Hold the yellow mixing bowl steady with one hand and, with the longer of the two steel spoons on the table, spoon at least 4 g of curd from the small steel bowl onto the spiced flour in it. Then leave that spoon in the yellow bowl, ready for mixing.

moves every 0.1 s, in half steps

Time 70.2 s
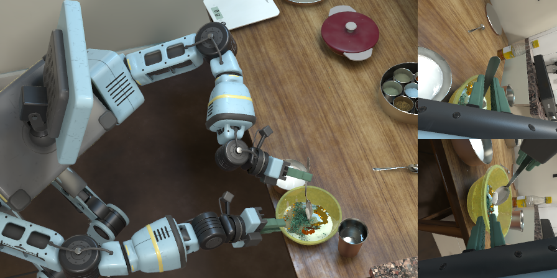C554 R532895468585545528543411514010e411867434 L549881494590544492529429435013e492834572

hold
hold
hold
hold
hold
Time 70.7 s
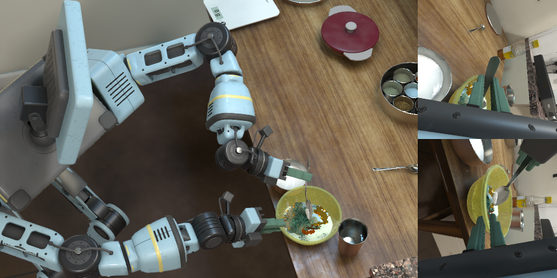C554 R532895468585545528543411514010e411867434 L549881494590544492529429435013e492834572

hold
hold
hold
hold
hold
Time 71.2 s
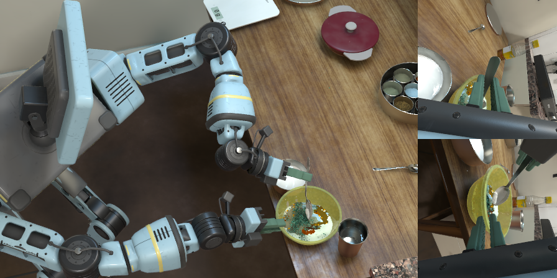C554 R532895468585545528543411514010e411867434 L549881494590544492529429435013e492834572

hold
hold
hold
hold
hold
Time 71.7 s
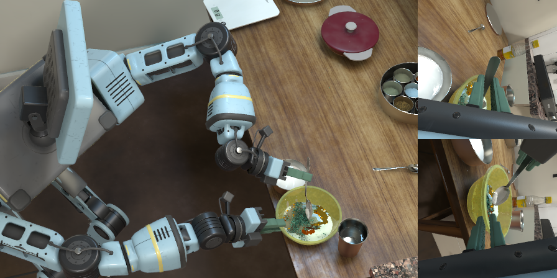C554 R532895468585545528543411514010e411867434 L549881494590544492529429435013e492834572

hold
hold
hold
hold
hold
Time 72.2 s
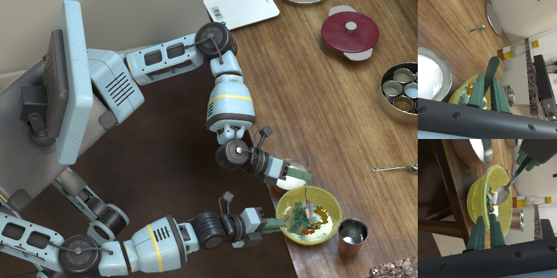C554 R532895468585545528543411514010e411867434 L549881494590544492529429435013e492834572

hold
hold
L503498505497500505500
L506498511493498513500
L509496518487496522500
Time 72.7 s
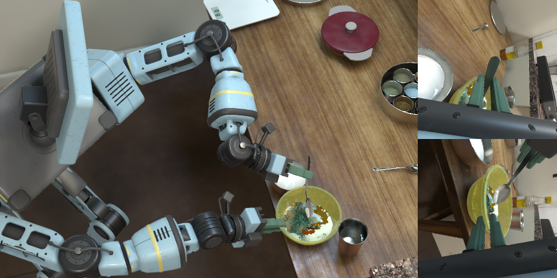C554 R532895468585545528543411514010e411867434 L550881496587549491534429438013e492834574

L510496522486496530500
L509498524484496531500
L508498522484496531500
L506500522484496531500
L506500524483496533500
